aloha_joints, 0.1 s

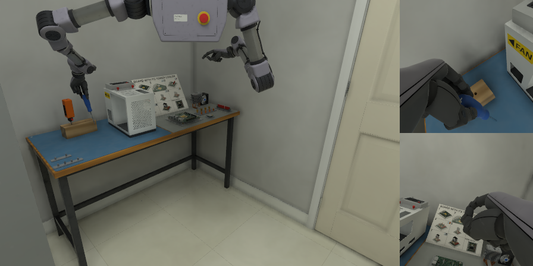R joints -7 21 136 62 -65 -6, 419 -140 1166, 13 60 -79, 75 46 47, 0, tips 33 78 95, 26 110 121, 5 40 64, -11 38 58, -27 36 55. L joints -40 74 100 38 -36 74, 345 594 987, -8 -21 -97, -76 -62 20, 18, tips 15 -28 124, 22 -60 126, 5 -63 125, -12 -43 56, -28 -40 51. Torso joints 637. Base. Camera -1118 45 1353, 92 -8 -38, -8 -100 1
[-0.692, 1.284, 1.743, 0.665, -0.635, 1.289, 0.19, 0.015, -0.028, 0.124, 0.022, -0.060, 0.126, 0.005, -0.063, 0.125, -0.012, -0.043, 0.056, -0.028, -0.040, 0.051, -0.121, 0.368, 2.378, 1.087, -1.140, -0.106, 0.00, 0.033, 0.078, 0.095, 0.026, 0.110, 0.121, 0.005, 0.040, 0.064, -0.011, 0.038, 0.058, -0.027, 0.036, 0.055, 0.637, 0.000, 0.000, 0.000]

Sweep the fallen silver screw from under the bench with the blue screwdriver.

[-0.720, 1.245, 1.815, 0.738, -0.775, 1.449, 0.04, 0.020, -0.062, 0.109, 0.020, -0.041, 0.118, 0.005, -0.046, 0.117, -0.012, -0.043, 0.056, -0.028, -0.040, 0.050, -0.121, 0.367, 2.378, 1.086, -1.141, -0.105, 0.00, 0.033, 0.078, 0.095, 0.026, 0.110, 0.121, 0.005, 0.040, 0.064, -0.011, 0.038, 0.058, -0.027, 0.035, 0.055, 0.637, 0.000, 0.000, 0.000]
